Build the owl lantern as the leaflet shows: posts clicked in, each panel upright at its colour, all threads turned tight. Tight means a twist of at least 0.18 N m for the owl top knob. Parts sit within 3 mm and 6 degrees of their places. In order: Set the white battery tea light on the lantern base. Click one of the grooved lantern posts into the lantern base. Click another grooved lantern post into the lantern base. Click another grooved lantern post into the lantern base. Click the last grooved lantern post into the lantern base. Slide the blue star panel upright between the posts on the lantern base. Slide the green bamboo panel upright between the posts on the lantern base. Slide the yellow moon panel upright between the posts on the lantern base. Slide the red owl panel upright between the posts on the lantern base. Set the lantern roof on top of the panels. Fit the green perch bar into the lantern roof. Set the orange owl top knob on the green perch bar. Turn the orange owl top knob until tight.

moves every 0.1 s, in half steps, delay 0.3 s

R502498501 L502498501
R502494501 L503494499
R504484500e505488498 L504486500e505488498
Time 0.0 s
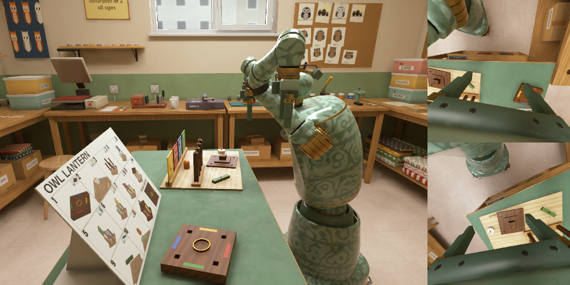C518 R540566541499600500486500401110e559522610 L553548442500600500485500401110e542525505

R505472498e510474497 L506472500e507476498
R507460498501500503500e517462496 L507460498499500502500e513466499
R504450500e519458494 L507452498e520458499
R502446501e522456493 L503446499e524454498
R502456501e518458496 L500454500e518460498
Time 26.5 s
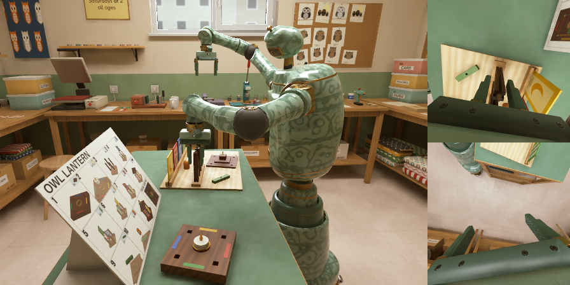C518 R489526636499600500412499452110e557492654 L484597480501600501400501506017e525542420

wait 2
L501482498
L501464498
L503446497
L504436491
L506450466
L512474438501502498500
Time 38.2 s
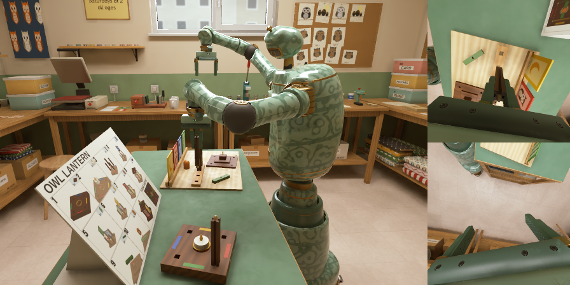C518 R489526637499600499412499452110e557492654 L484584487502600501400501506017e522538423

L495504376497506501500
L493504376497506501500
L493504376
L493504376500504500500
L494504374498506499500
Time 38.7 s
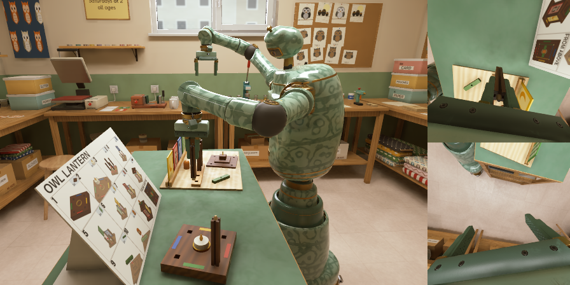C518 R489526636499600499412499452110e557492654 L482584455501600501401501512017e540537409

L496504375497506501500
L495504376497506501500
L493504376499506502500
L491504377499506502500
L493504378497506501500
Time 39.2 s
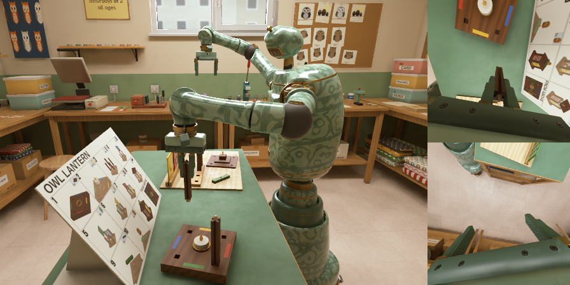C518 R489526636499600500412499452110e557492654 L480586421501600502401500517017e551536405

L494504380498506499500
L492504397498504499500
L492506418497504501500e462492516
L496516449
L498522476
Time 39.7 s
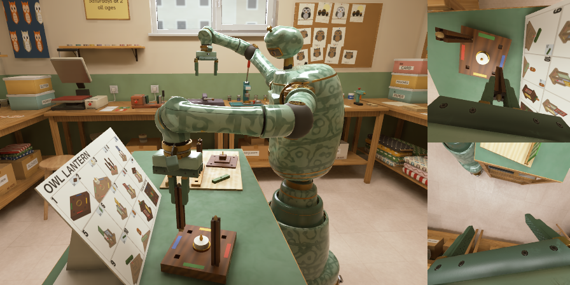C518 R489526636499600500412499452110e557492654 L478587387501600503403500522017e546537407

L499518491
hold
hold
hold
hold
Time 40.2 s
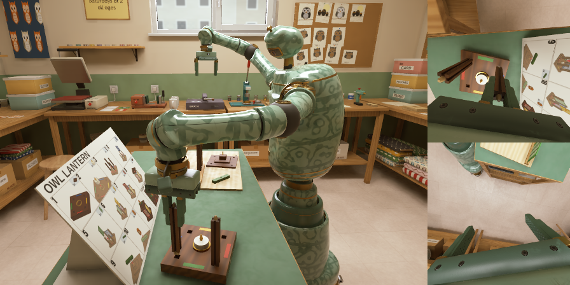C518 R489526636499600500412499452110e557492654 L477591377500600502403499524017e542537408

L501506503
L501514503498500499500
L502516501
L502516501
L502516501
L500516500
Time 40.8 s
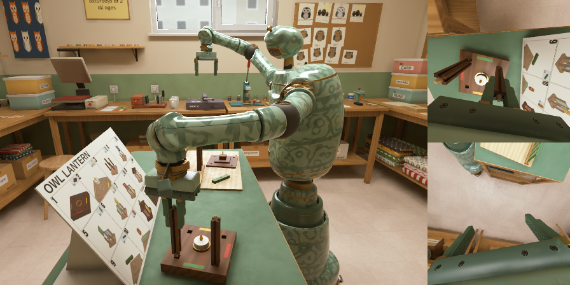C518 R489526636499600500412499452110e557492654 L477593378500600501403500524017e543537408

L500516500
L500518500
L500520500
hold
L501514498
